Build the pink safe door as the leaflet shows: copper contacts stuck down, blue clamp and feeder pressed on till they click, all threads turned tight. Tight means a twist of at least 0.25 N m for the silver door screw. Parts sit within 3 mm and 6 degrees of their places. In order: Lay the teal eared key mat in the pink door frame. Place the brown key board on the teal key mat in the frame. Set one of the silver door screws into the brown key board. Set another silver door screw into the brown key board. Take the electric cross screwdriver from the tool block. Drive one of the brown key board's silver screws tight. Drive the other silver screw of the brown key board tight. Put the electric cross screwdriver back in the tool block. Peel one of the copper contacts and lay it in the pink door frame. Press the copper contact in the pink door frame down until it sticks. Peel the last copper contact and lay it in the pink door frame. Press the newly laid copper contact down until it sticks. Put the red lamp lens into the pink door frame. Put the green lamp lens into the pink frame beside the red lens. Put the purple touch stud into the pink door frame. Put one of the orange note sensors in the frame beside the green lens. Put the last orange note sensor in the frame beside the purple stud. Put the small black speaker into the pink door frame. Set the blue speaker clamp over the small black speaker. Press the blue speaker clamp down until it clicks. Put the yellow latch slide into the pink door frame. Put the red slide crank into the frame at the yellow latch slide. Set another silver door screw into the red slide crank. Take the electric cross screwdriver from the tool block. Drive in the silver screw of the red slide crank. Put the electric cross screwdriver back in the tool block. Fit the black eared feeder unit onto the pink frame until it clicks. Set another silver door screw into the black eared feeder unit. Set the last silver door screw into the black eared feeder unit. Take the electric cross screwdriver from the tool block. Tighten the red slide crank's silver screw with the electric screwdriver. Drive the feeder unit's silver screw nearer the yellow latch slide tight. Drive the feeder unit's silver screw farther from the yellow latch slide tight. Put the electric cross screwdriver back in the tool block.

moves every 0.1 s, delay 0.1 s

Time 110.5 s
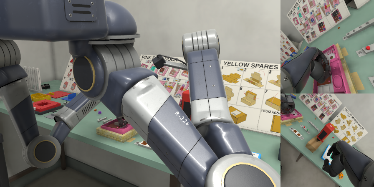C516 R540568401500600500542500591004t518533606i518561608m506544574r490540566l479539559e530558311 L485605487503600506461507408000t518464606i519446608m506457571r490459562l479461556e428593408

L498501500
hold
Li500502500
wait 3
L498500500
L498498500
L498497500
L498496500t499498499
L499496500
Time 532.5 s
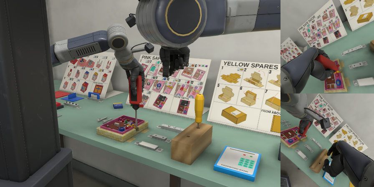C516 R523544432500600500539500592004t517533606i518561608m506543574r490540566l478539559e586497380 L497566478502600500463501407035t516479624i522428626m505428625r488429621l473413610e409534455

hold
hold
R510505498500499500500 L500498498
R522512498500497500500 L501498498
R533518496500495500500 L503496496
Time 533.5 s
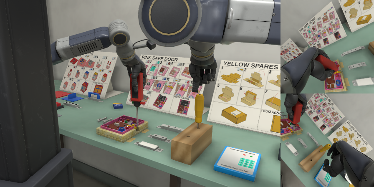C516 R548558430500600500527501596004t517533606i518561608m506543574r490540566l478539559e584508337 L499560477502600500463501407035t515479624i521428626m505428625r488429621l473413610e413531457

R543522496501494499500 L521478478500504500500e524485505
R543522495501494500500 L530485468500505500500e532487502
R542522495500494500500 L534488463500506501500e538489499
R542522496500494500500 L535488463500506501500e539489496
R541522497500494499500 L534488464500506500500e539489493
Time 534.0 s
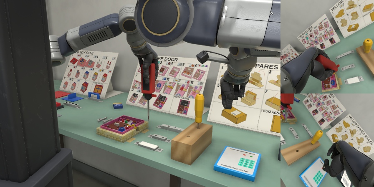C516 R572571428499600499516501599004t517533606i518561608m506543574r490540566l478539559e579510325 L514551462501600500455500411035t515479624i521428626m505428625r488429621l473413610e430524457

R539520496501494499500 L534487464501506500500e538488491
R528515497501495499500 L534488464500505500500e539489488
R517508497 L534488464500505500500e538487486
R506503498 L534488463500506500500e537487483
L531490465500506500500e533489482
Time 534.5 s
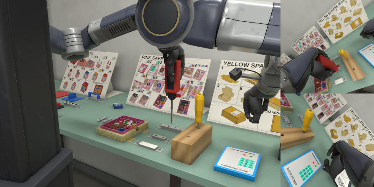C516 R588580427500600500509500600004t517533606i518561608m506543574r490540566l478539559e579512325 L533545443501600500446500416035t515479624i521428626m505428625r488429621l473413610e451517450

L521500476500504499500e521495487
L510511488
L502512496
L499508498500501500500
L499503499
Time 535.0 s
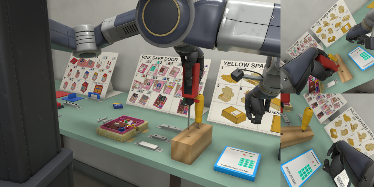C516 R588580427500600500508500600004t517533606i518561608m506543574r490540566l478539559e579512325 L542548434501600499442500419035t515479624i521428626m505428625r488429621l473413610e457518446

R499499499
hold
hold
hold
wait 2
L498498499
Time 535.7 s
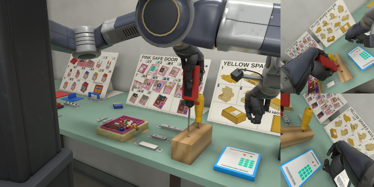C516 R588580427500600500508500600004t517533606i518561608m506543574r490540566l478539559e579512325 L542549434501600500441500419035t515479624i521428626m505428625r488429621l473413610e457518446

L497498499
hold
L498498500
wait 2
L499500498501501500500
L499503497503502500500
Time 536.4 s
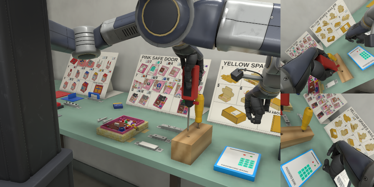C516 R588580427500600500508500600004t517533606i518561608m506543574r490540566l478539559e579512325 L541549434501600500441500419035t515479624i521428626m505428625r488429621l473413610e456518446

L499505496503503499500
L499506495503504499500
L499505497
L499503499
L499502499
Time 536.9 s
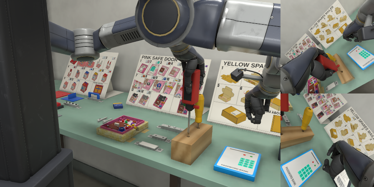C516 R588580427500600500508500600004t517533606i518561608m506543574r490540566l478539559e579512325 L542552433502600504437504422035t515479624i521428626m505428625r488429621l473413610e456520446

L498503499
L498503499
L498502499
L499500499
L499499499
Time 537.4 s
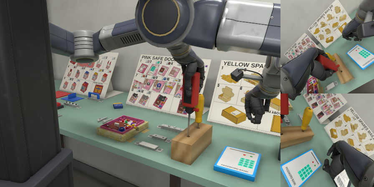C516 R588580427500600500508500600004t517533606i518561608m506543574r490540566l478539559e579512325 L542554433502600504437504422035t515479624i521428626m505428625r488429621l473413610e455522446

hold
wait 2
L498500500
L499502500
L499503499
L499502499
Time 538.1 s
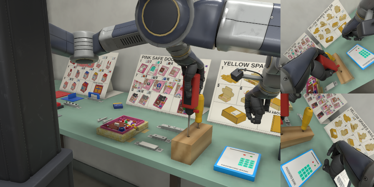C516 R588580427500600500508500600004t517533606i518561608m506543574r490540566l478539559e579512325 L542556433502600504437504422035t515479624i521428626m505428625r488429621l473413610e455522446

L498500499501500500500
L498499499
hold
hold
L499503500
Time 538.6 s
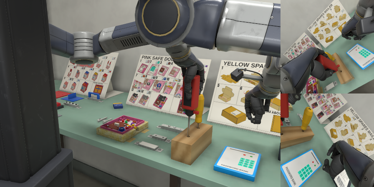C516 R588580427500600500508500600004t517533606i518561608m506543574r490540566l478539559e579512325 L542556433501600504437504422035t515479624i521428626m505428625r488429621l473413610e455523446

L499508500
L498512499
L498514499
L499515499e497505500
L499516500e497505500
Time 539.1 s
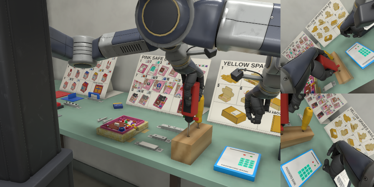C516 R588580427500600500508500600004t517533606i518561608m506543574r490540566l478539559e579512325 L542564433501600504437504422035t515479624i521428626m505428625r488429621l473413610e454526445

L499512500e498505499
L498508499e499504499
L498504499
L499502499
Li499526491r501505500
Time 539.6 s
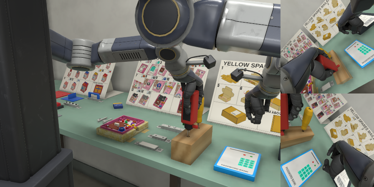C516 R588580427500600500509500600004t517533606i518561608m506543574r490540566l478539559e579513325 L542569433501600504437504422035t515479624i521428626m505428625r488429621l473413610e453528445

hold
hold
Lt500478495i499513497m500507498r500503499l500499500
Lt501500500i499500500m500501500r500500499l500499500
L499499499t500501500i500498500m500498500r500498500l500499500
Lt500502500i500497500m500497500r500497500l500498499
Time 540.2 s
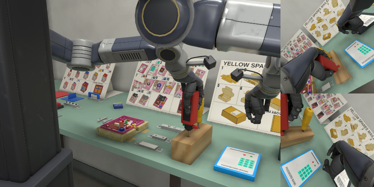C516 R588580427500600500508500600004t517533606i518561608m506543574r490540566l478539559e579513325 L542569433501600505437504422039t515481624i521427626m505427626r488428622l473412610e454528445

L498499499t500502500i500496500m500496500r500496500l500496499
Lt500507500i500493500m500493500r500493500l500492497
Lt500510500i500490500m500490500r500490500l499490496
Lt500508500i500493500m499493500
Lt500503500l500498499
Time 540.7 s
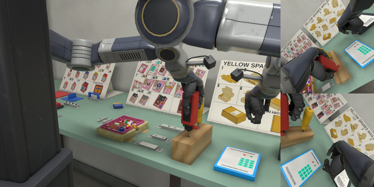C516 R588580427500600500508500600004t517533606i518561608m506543574r490540566l478539559e579513325 L542569433501600505437505422057t515489624i522417626m505417626r488418622l472403606e453528445

Ll500502501
Ll500504502
Ll500504502
Ll501505502
Ll501505502
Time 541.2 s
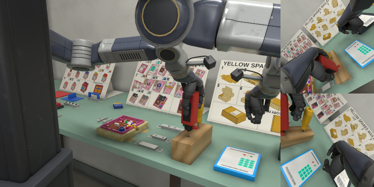C516 R588580427500600500508500600004t517533606i518561608m506543574r490540566l478539559e579513325 L542569433501600505437505422060t515491624i522416626m504416626r488415622l472406607e453528445

Ll500505501
Li499500500l499502500
Ll499500500
Ll500502500
hold
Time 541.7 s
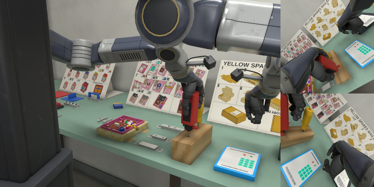C516 R588580427500600500508500600004t517533606i518561608m506543574r490540566l478539559e579513325 L542569433501600505437504422060t515491624i521416626m504416626r488415622l472411609e453528445

R496493500 L499495499
R490482501 L499487499
R484470502 L499478499
R479461504e503478501 L498471499
R476457504e504472505 L498467499
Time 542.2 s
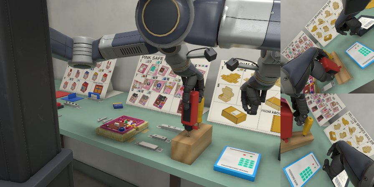C516 R582568428500600500509500600004t517533606i518561608m506543574r490540566l478539559e579506325 L542560433502600505437505422060t515491624i521416626m504416626r488415622l472414609e455524445

R476455504 L498467499
R475456505 L498466500e505482502
R472458506500499501500 L497463500e505478502
R466465506 L486473503500499500500e495487507
R459475507 L468494509499498500500e479502514
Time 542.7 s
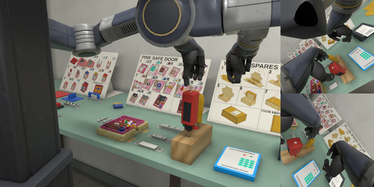C516 R566545432500600500508500600004t517533606i518561608m506543574r490540566l478539559e581492328 L538543434502600505438505422060t515491624i521416626m504416626r488415622l472414609e456516447

R454486510 L456510514499497500500
R451496511 L452516515499497500500
R452507510e509488537 L452517515500497500500
R455517508 L453517514500497501500
R460525507 L453517514499497501500e454516508
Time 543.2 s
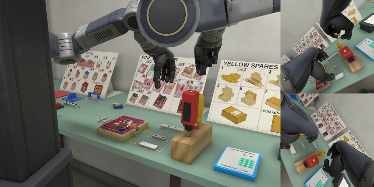C516 R543546437500600500508500600004t517533606i518561608m506543574r490540566l478539559e585484346 L515551442502600504442504418060t515491624i521416626m504416626r488415622l472414609e434526456

R465533506 L453517514e451515505
R468537506 L453516514500497501500e449516502
R469539505 L453516514500497501500e449515497
R474532504 L453517514499497500500e445514492
R482521503 L452517514499497500500
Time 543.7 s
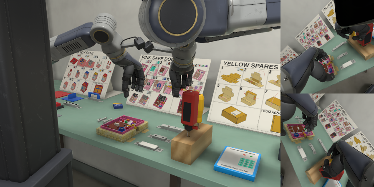C516 R527565441500600500508500600004t517533606i518561608m506543574r490540566l478539559e588498369 L490560450501600503447503416060t515491624i521416626m504416626r488415622l472414609e405534455

R491511501 L452516514500497501500
L453516514500497501500
R499500499 L454516514499497500500e444506471
R499499499 L453517514499497500500e445502466
L453517515499497501500e449500463
